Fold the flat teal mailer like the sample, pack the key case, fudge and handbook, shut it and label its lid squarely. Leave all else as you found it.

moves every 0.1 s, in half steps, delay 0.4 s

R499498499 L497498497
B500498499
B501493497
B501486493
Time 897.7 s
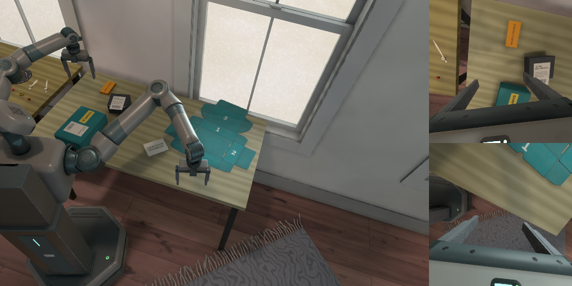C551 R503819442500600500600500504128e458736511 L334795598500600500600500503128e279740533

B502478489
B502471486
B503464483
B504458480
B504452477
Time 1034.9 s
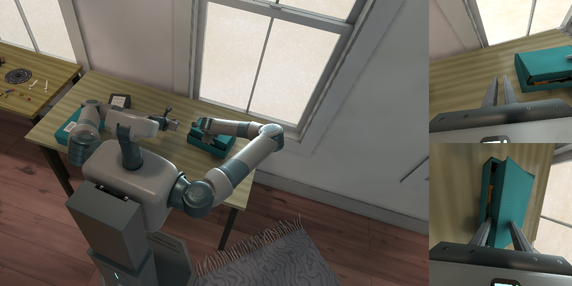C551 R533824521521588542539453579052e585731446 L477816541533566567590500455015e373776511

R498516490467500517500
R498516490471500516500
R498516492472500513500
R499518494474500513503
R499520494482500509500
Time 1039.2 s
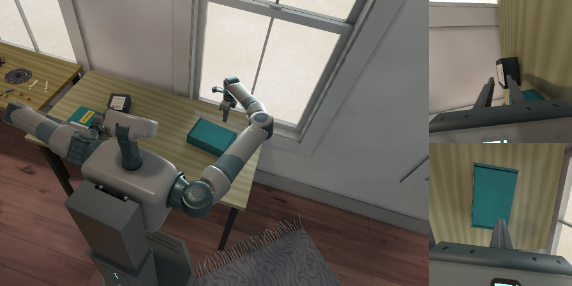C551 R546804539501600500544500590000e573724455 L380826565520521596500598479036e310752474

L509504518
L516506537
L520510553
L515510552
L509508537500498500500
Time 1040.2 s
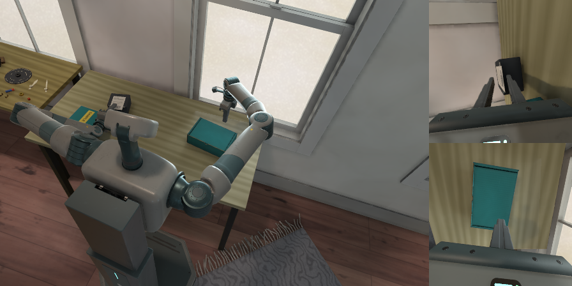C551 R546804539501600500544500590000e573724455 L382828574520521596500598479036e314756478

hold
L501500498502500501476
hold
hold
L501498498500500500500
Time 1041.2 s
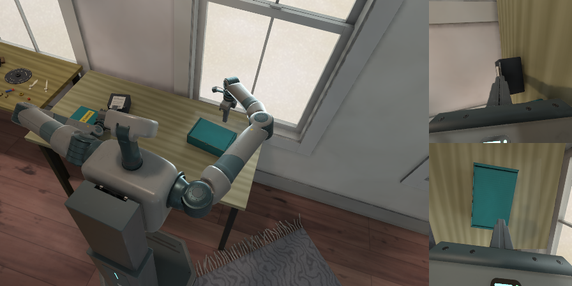C551 R546804539501600500544500590000e573724455 L382829575519520596500598479000e314756478

R496504499 L501496498
R463516516 L501476498
R429526530500502502500 L503450495
R429526530 L511416487
R453516516 L527398475500502500500
R483506504502500500500 L565412463500506500500e499478504
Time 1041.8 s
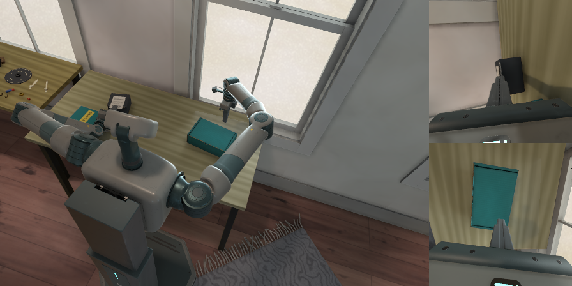C551 R546804539501600500544500590000e573724455 L382828575519520596500598479000e314756478

L605440457500510500500e522504529
L633472454502512500500
L645492455502512500500
L647500454502514500500
L649500452500514500500
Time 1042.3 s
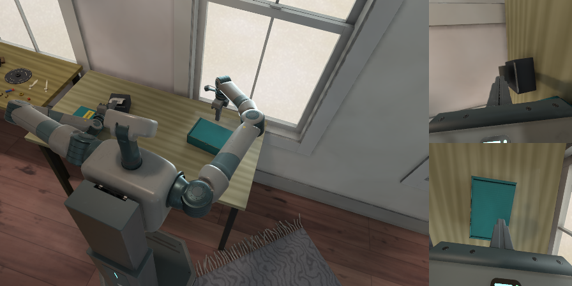C551 R535808544500600500545500589000e566727461 L385814573520521596500598479000e310749475

L649498452500514500500e578556565
R502500493 L651498451500514500500e587554566
L651500451500514500500
L651500451502514500500
L649500452500512500500e603556556
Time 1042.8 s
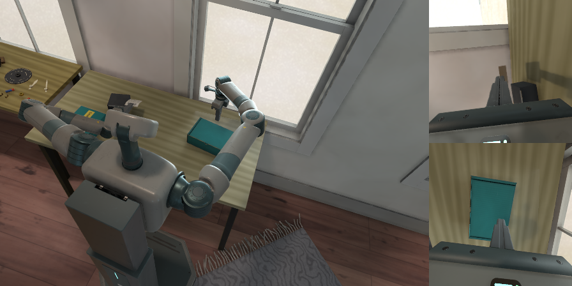C551 R535808544500600500545500590000e565727461 L415811563529521594498598479000e323760487

L649500452500512500500e607552553
L649498452500512500500e612548550
L649500452500514500500e614544543
L649500452500514500500e615540539
L649500452500514500500e618536534
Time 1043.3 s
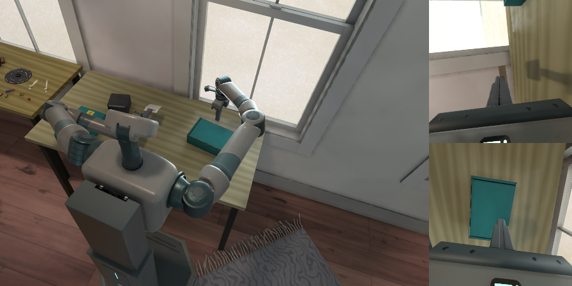C551 R536808544500600500545500590000e566727461 L441811555536521591496598479000e338769497

L648500450500514500500e619536527
L648500450500512500500e619532523
L648500450500512500500e620528517
L649498452502512500500e621524512
L648500450502514500500e617520507
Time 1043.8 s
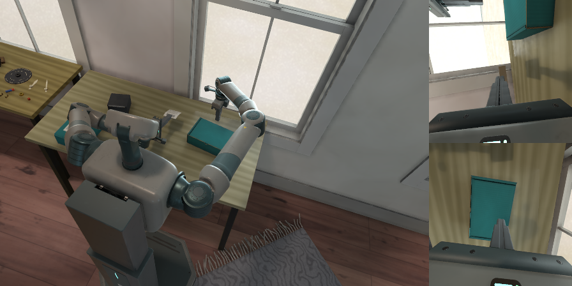C551 R535808544500600500545500590000e566727461 L470811547544521588494598480000e362778506

L648500450500514502500e616518501
L646500450500514500500e615512497
L642500451500514500500e610510493
L622514459500512500500e590510489
L592526466
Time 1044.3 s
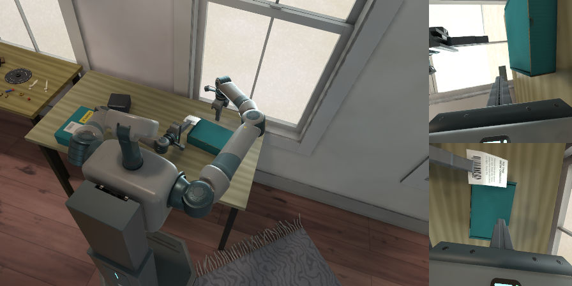C551 R535808544500600500545500590000e566727461 L499811538551520584493598481000e388785510

L555526480
L526518487500504500500
L509508494
hold
hold
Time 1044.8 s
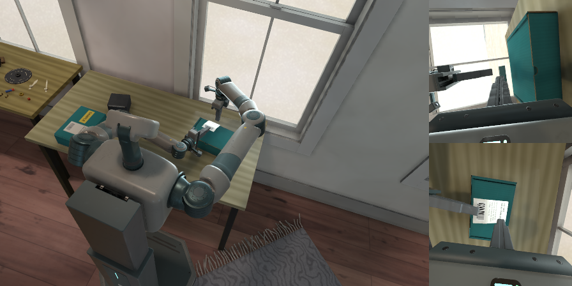C551 R536808544500600500545500590000e565727461 L525813530557520580491598481000e410788508

hold
R500528494e466528521 L499522490
R500556492e465544523 L498544486
R500584492e461558524 L496554483
R500594494e459568525 L496548484
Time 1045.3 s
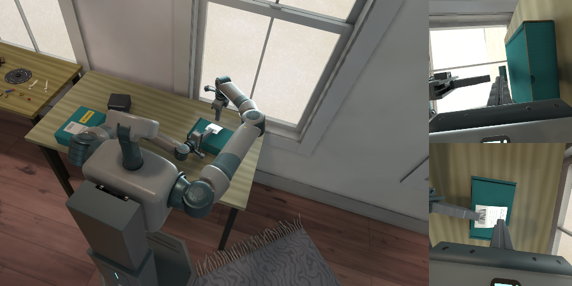C551 R535808544500600500545500590000e565727461 L528815529558520579491598481000e413789507

R501586496e458566523 L497536488
R501576496e456560524 L497532488
R501556496 L499522490
R501542496
R501526496
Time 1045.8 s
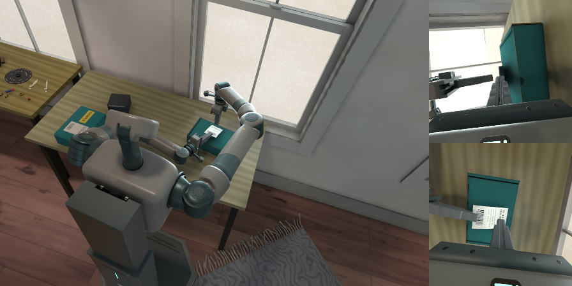C551 R535820543500600500545500590000e564734462 L527822527558520579491598481000e412794504

L499502496500500502514
L499496494
L496490491
L485486473
L473484459
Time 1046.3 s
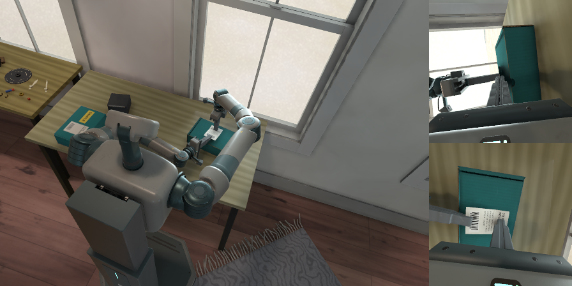C551 R535829543500600500544500590000e563739462 L527825526559520579491598482000e412795503

L466486449e471504499
R501508496 L464488447e471504499
R501498496 L474492461
R500486492
R493474479 L496498491
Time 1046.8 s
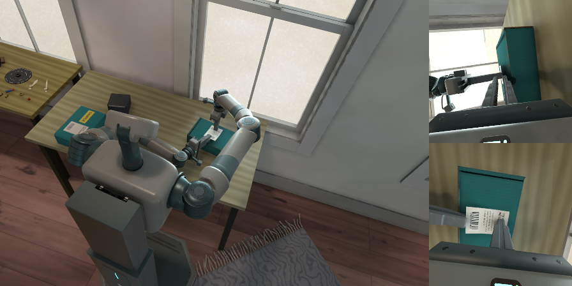C551 R535829543500600500544500590000e563739462 L525824523558521578490598481014e411795503

R484466461500500500522
R471476435
R463496419e518494489
R470518431e510508491
R480532455e491518504
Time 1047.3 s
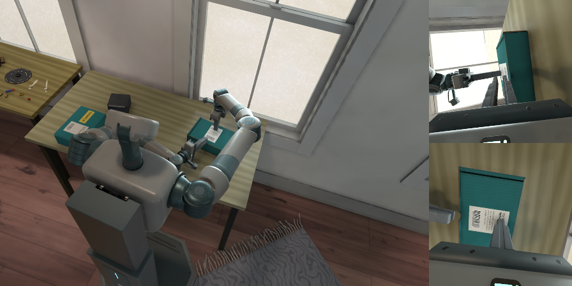C551 R535827542500600500545500590000e565736461 L520822517558521578490598481014e409797502

R493536479500500500500e480528511
R496532491502500500500
R499522494506500499500
R500514494509500496500
hold
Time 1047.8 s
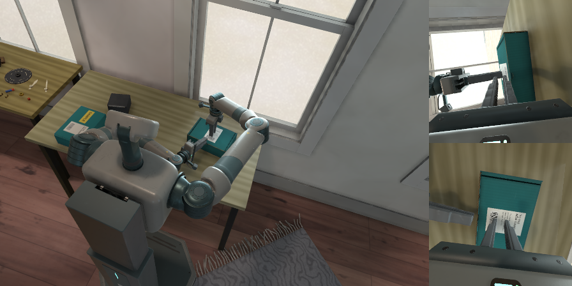C551 R529827531500600500544500590022e571734457 L520822516558521578490598482014e409797502

hold
hold
hold
R500486494 L482464511500500500518
R502458493500500500505 L461428524500500500536
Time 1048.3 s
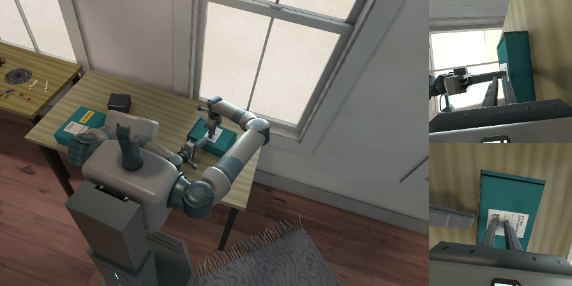C551 R529830531502600505545495589022e572735456 L520822516558521579490598482014e409797502

R506428492 L443394535e428432549
R516408490502500500516 L439388534e426424550
R534410479 L454416522
R554422468500500500517 L476452512
R571432461e530464472
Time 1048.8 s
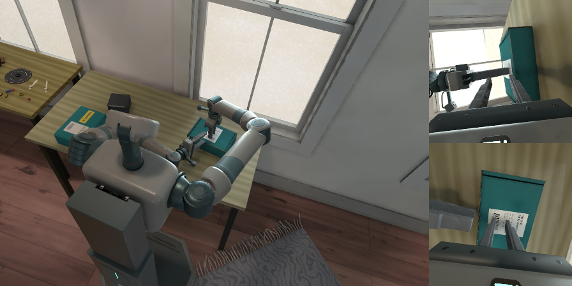C551 R529827531502600504545495589027e572734456 L517816519558521579490598481050e406795504

R573440461
R552456470 L501500498
R530474482500500500500
hold
hold
